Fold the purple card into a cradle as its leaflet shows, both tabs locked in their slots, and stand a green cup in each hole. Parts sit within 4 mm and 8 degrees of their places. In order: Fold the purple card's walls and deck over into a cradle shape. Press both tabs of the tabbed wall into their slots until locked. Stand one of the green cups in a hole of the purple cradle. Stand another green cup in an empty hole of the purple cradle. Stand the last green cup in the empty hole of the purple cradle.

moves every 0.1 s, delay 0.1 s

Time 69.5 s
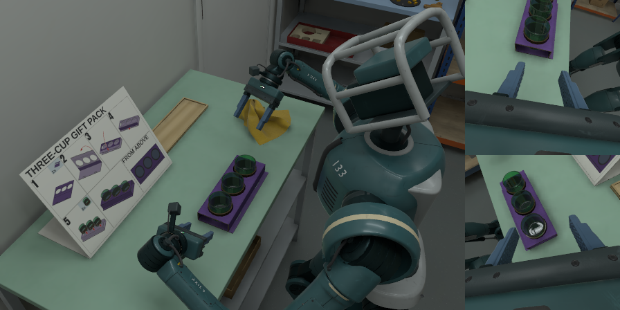C543 R509720520452568445425500566080e597724551 L477733430536559572589500455055e513733350

hold
hold
hold
hold
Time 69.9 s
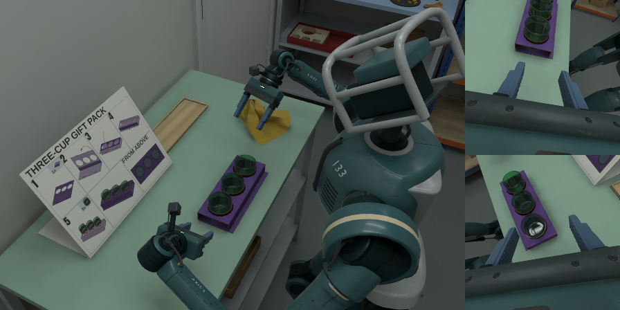C543 R509720520452568445424500566080e597724551 L477733430536559572589500455055e513733350

done
